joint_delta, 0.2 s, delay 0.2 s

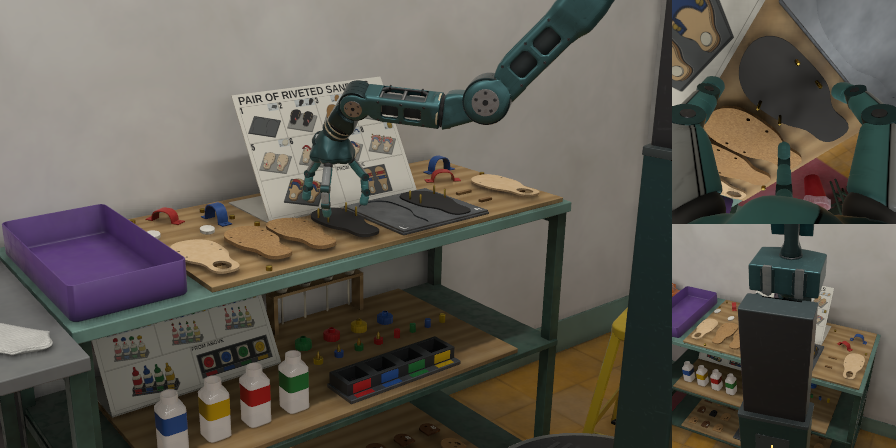R joints -32 34 61 -20 -60 -147, 562 261 67, 0 0 -100, -100 -7 0, 120, tips 0 -82 153, 60 34 153, -47 27 154. Torso joints 721. Base. Camera -789 1490 636, 70 -64 -32, -68 -73 -1

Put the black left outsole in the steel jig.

R500500500500500500502t500500500i509505500m506497498
